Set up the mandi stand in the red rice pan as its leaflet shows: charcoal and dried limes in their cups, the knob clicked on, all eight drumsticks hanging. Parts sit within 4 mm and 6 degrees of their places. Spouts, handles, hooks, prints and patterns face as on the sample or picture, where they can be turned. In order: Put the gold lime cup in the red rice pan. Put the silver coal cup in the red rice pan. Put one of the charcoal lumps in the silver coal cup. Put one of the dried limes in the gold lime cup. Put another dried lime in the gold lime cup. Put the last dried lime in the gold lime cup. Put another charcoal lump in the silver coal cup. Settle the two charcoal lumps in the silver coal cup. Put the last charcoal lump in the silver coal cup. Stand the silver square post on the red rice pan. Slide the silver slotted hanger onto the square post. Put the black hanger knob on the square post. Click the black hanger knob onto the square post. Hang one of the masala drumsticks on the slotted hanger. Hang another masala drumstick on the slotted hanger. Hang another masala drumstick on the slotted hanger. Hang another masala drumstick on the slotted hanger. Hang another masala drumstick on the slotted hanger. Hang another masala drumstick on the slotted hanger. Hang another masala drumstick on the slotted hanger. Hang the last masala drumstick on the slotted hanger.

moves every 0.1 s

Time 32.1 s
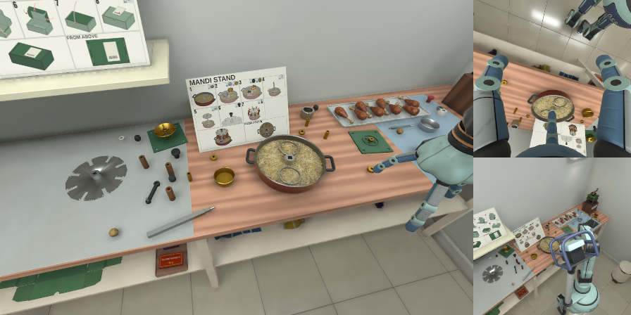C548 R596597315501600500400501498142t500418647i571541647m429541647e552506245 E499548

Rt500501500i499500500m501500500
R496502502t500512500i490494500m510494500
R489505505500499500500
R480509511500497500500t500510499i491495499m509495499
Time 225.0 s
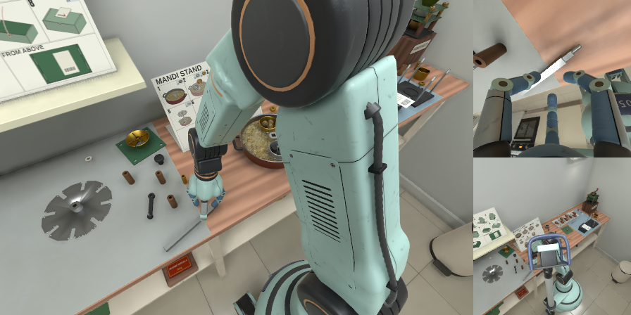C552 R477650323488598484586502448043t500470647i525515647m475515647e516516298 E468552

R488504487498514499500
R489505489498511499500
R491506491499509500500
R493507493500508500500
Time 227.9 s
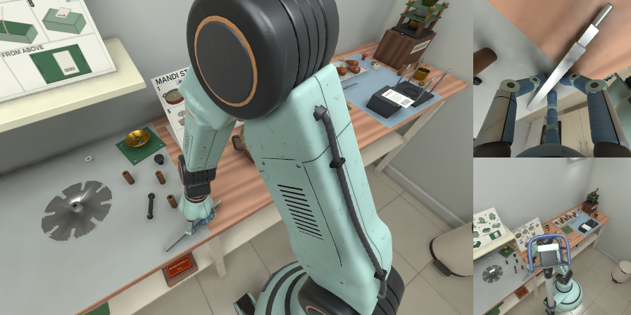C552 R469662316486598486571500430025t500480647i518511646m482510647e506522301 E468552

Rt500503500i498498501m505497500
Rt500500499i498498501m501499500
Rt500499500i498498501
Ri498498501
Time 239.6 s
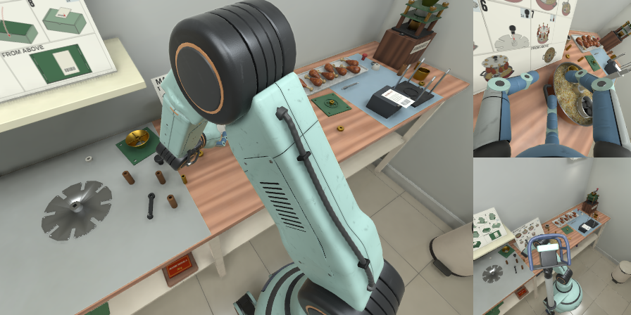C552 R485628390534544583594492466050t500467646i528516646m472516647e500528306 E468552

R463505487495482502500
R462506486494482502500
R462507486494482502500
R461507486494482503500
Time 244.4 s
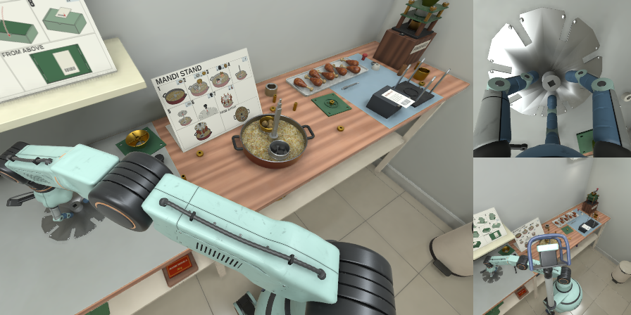C552 R370659332485599508499492600050t500467646i528516646m472516647e459578296 E468552

R498509501
R499505500
hold
R500501500
hold
Rt500504500i496498500m504498500
hold
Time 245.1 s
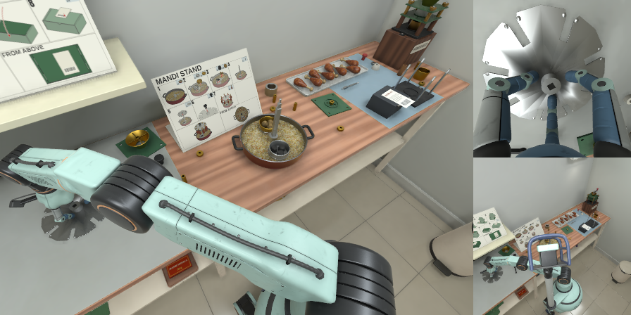C552 R370660332485598508499491600048t500468646i528516646m472516646e459580296 E468552

Rt500504500i496498500
Rt500504500i496498500m503498500
Rt500504500i496498500m503498500
Rt500504500i496498500m503498500
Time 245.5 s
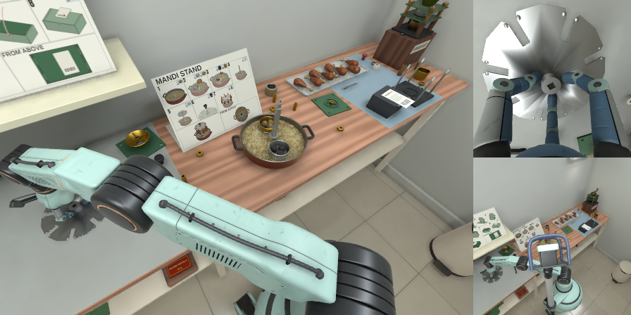C552 R370660332485598508499491600037t500474646i523513646m477514646e459580296 E468552

Rt500504500i496497500m503498500
Rt500504500i496497500m503498500
Rt500499500i496497500m503498500
Ri499499500m503498500
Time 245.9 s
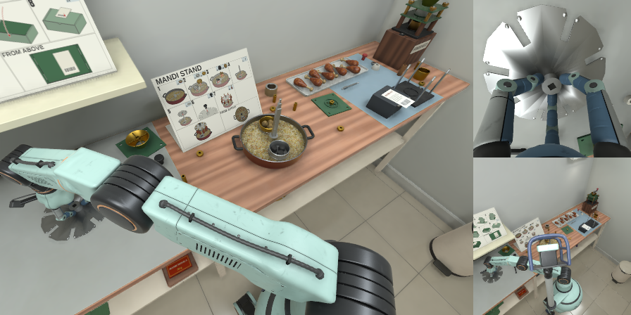C552 R370660332485598508499492600030t500475647i519511647m481511646e459580296 E468552

Ri501500500m503498501
Rm504498500
Rt500510497i487493494m511494495
Rt500520491i474486485m522487485
Rt500522489i471484481m526485482
Rt500521490i473484482
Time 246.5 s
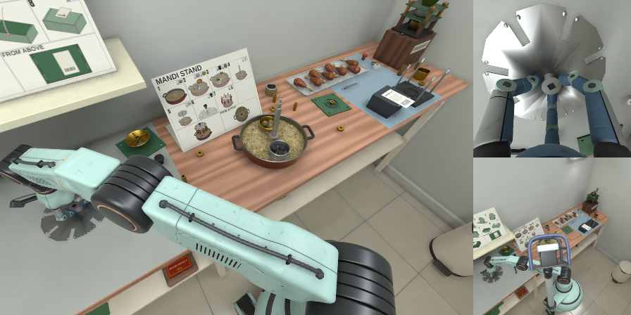C552 R370660332485598508499492600025t500477645i517510646m484510646e459580296 E468552

Rm525486483
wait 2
R500497500
R501494500
R505487498t500522489i472484481m526485482
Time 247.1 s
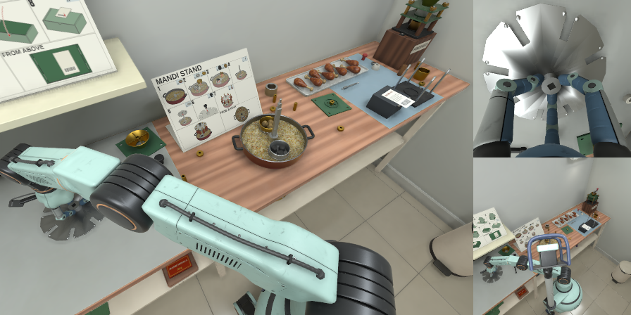C552 R371659332485599508499492600025t500477646i517510646m484510646e459580296 E468552

R510480496501501500500t500524487i469482477m529483478
R519473495501503500500t500527485i466481473m532481475
R529471495500504499500t500528484i465480472m533481473
R538470498499505499500
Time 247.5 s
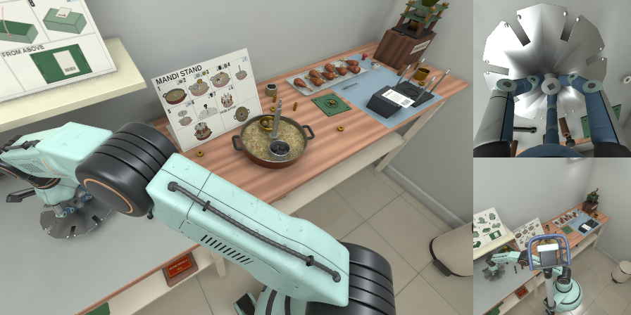C552 R380648330485598510504491600025t500478645i516510646m484509646e465561295 E468552

R543472502499506500500
R545472507500507500500
R545474513500507499500
R544475519500506499500
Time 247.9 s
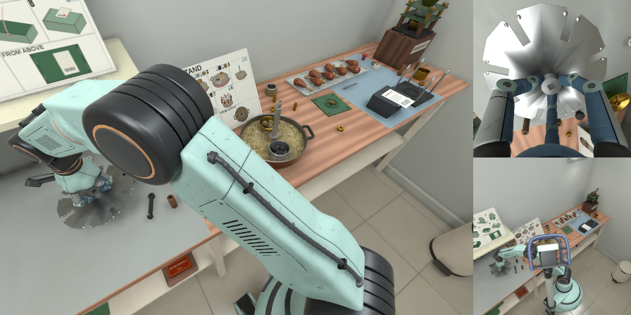C552 R400637334486598511513491599025t500478645i516510646m483509646e479540296 E468552

R543476523500506499500
R541478525500506499500
R541478527500506499500
R540479528499506500500
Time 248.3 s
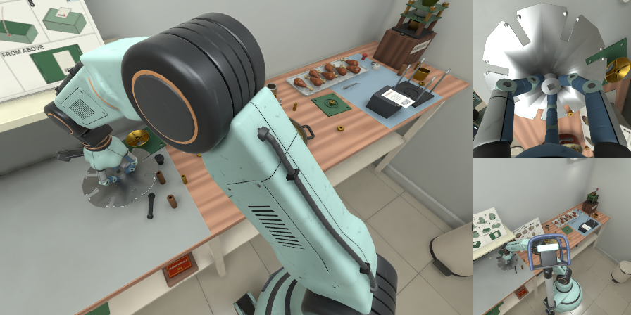C552 R418627345487598512522491597024t500478645i516510646m484509646e492529297 E468552

R540479529500506500500
R540480529500506499500
R539481528500506499500
R540481528500506499500
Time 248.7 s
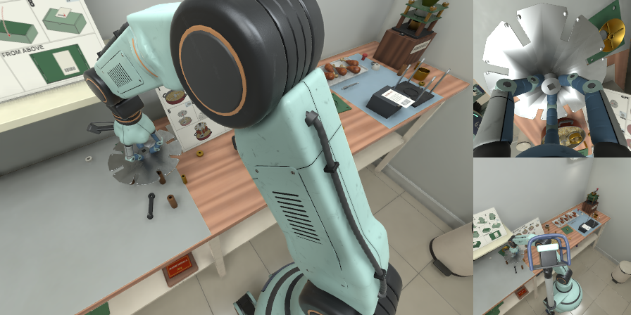C552 R436619357488598513531491595024t500478645i516510646m483509646e504522299 E468552

R541481527500506500500
R542480526500506500500
R543480525500506499500
R543482523500506499500
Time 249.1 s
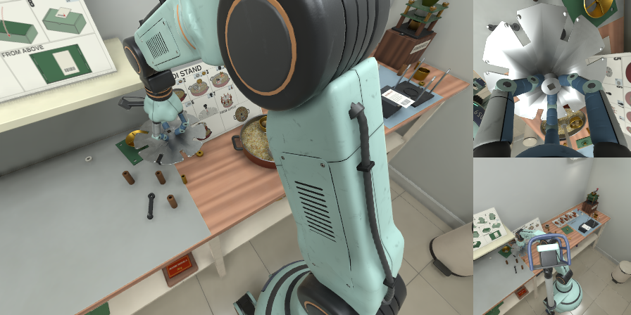C552 R455611368490599514539492592024t500478645i516510646m483509646e513518299 E468552

R544482521500506500500
R545483519501506500500
R546483519501507499500
R547484518500507499500
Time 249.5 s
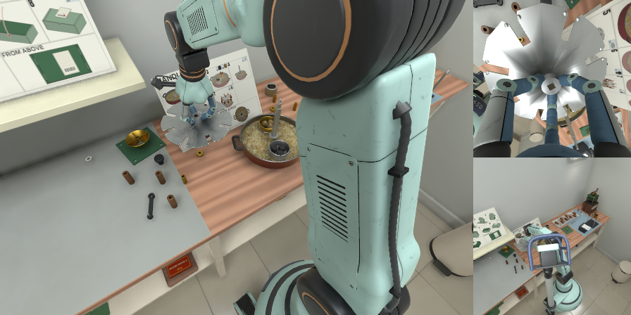C552 R473605376491598515547491588024t500478645i516510646m484509646e522514297 E468552

R548485518500506499500
R548487518500506499500
R548489517500507500500
R547490518500507500500
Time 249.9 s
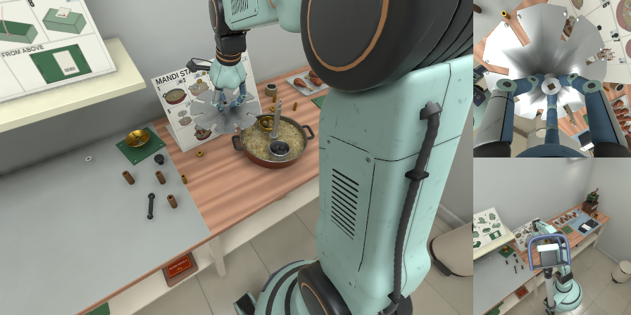C552 R497599384492598515556492582024t500478645i516510646m483509646e529512296 E468552

R548491519500507499500
R548493519500507499500
R548494519501507499500
R544496518501506500500m534482474
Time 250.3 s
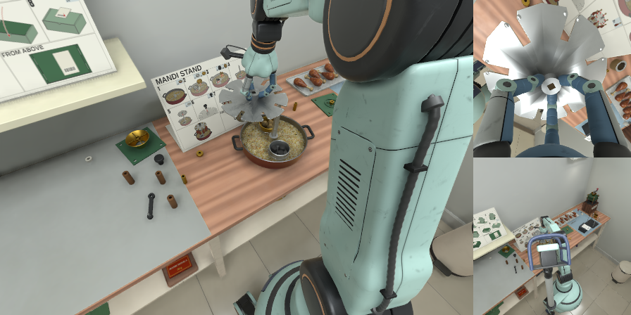C552 R518596392494598516565491576024t500478645i516510646m484509646e534512298 E468552

R542498517500506500500
R536501515500505499500
R531502514500504499500
R523504510500503499500
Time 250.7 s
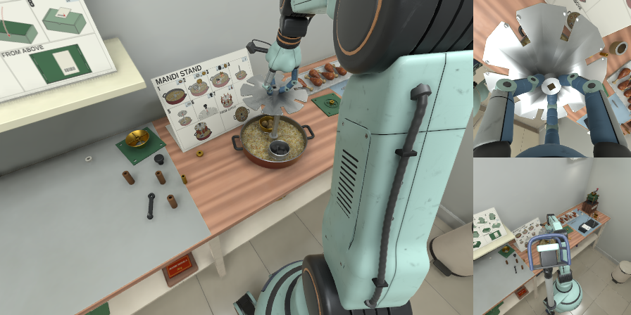C552 R534597399495599516570492571024t500478645i516510646m484510646e537514304 E468552

R518505507500503500500
R512506505
R506506503501501499500
hold
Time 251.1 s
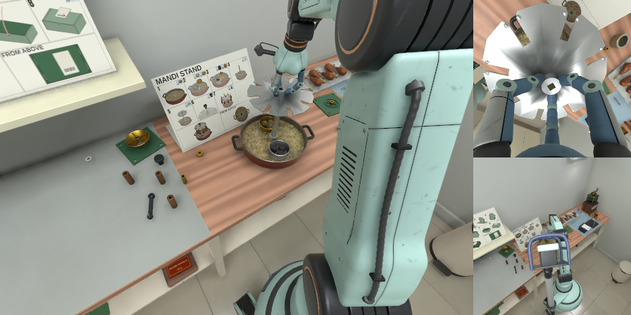C552 R538600401496599517571491569024t500478645i516510646m484510646e539516306 E468552

hold
hold
hold
hold
R502502498498500501500
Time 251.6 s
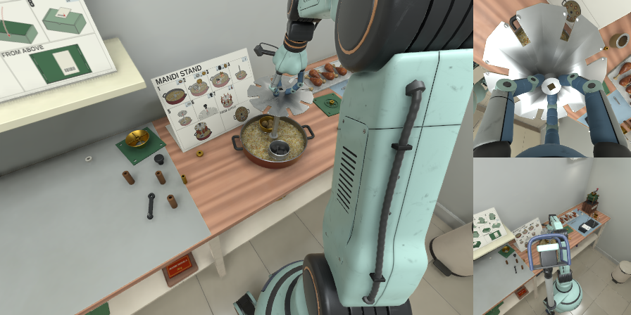C552 R538600401496599517571491569024t500478645i516510646m484510646e539516306 E468552

R504504496496500502500
R504505497
R502505499
R500506499499500500500
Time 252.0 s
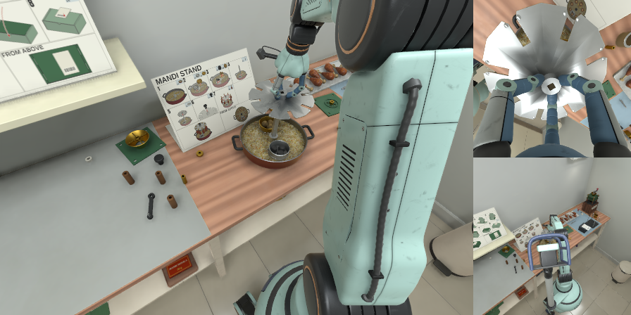C552 R539603400495599513572494570024t500478645i516510646m484510646e539516308 E468552

R500506500
R500506500
R500507499
R500508499
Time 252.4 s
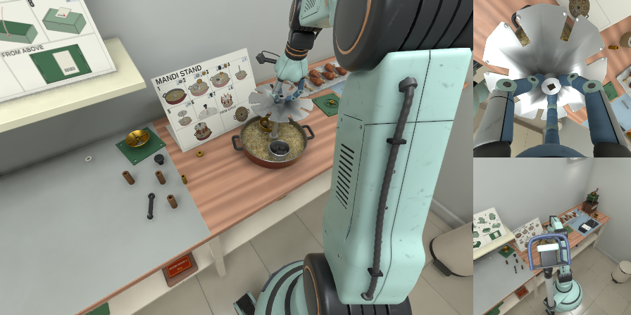C552 R539606399495599513572495570024t500478645i516510646m484510646e539517309 E468552

R500508500
R500508500t499528484i465479472m534482474
R500509499
R500509499
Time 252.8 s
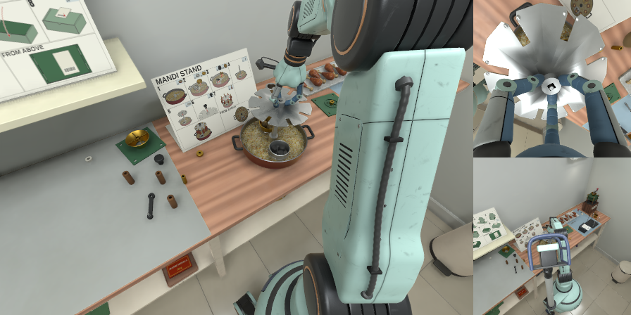C552 R539610399495599513572495570024t500478645i517510646m484510646e539518310 E468552

R500508500
R500504500
hold
hold
hold
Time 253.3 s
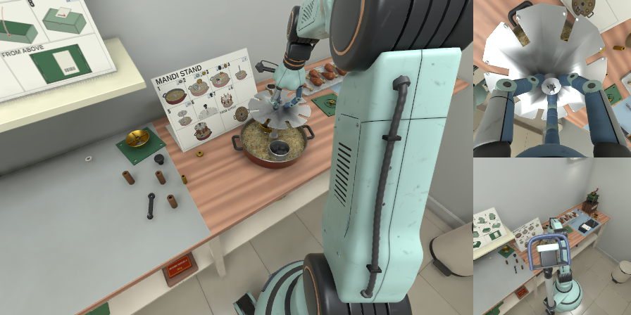C552 R539612399495599513572495570024t500478645i517510646m484510646e539518311 E468552

hold
R500500500t499515493i480488488m519490489
Rt500501500i499500500m501500500
Rt500498500i502501500m498501500
Rt500496500i503502500m497502500
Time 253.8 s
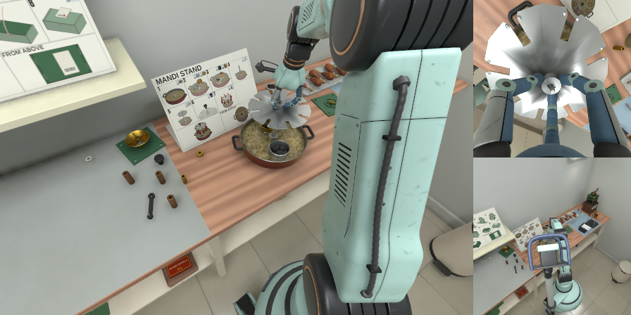C552 R539612400495599513572495570028t500476646i518511646m482511646e539518311 E468552

Rt500494500i507504500m493504500
Rt500493500i508505500m492504500
Rt500497500i506503500m494503500
Rt500500501
